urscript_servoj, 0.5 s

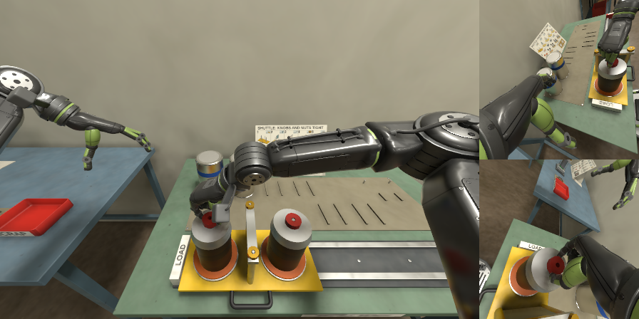R joints 111 20 -101 113 90 -45 27, 373 82 254, 1 0 -100, 33 94 0, 23, tips 15 21 124, 16 71 125, 6 45 63, -10 43 56, -22 42 50. L joints 85 59 -48 76 108 -100 -20, 480 333 370, -19 -15 -97, -64 77 1, 96, tips 15 24 116, 21 -118 116, 4 -119 118, -13 -119 114, -28 -116 94. Torso joints 400. Base. Head 0 34. Camera 111 3 621, 82 0 -57, 0 -100 0
servoj([1.9342, 0.3573, -1.7590, 1.9804, 1.5640, -0.7936, 0.4738]) # right
rq_move(195) # right
set_thumb([0.015, 0.021, 0.124]) # right
set_index([0.016, 0.071, 0.125]) # right
set_middle([0.006, 0.045, 0.063]) # right
set_ring([-0.010, 0.043, 0.056]) # right
set_little([-0.022, 0.042, 0.050]) # right
servoj([1.4912, 1.0216, -0.8461, 1.3282, 1.8891, -1.7367, -0.3567]) # left
rq_move(0) # left
set_thumb([0.015, 0.024, 0.116]) # left
set_index([0.021, -0.118, 0.116]) # left
set_middle([0.004, -0.119, 0.118]) # left
set_ring([-0.013, -0.119, 0.114]) # left
set_little([-0.028, -0.116, 0.094]) # left
set_torso([0.400])
set_base([0.000, 0.000, 0.0000])
set_head([0.0012, 0.5999])

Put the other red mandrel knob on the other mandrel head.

servoj([1.9305, 0.3584, -1.7603, 1.9827, 1.5575, -0.7928, 0.4760]) # right
rq_move(236) # right
set_thumb([0.016, 0.030, 0.122]) # right
set_index([0.017, 0.062, 0.124]) # right
set_middle([0.006, 0.045, 0.064]) # right
set_ring([-0.011, 0.042, 0.056]) # right
set_little([-0.021, 0.041, 0.051]) # right
servoj([1.4913, 1.0210, -0.8463, 1.3271, 1.8889, -1.7369, -0.3573]) # left
set_thumb([0.014, 0.024, 0.116]) # left
set_middle([0.004, -0.120, 0.117]) # left
set_base([0.000, 0.000, 0.0002])
set_head([0.0029, 0.6003])
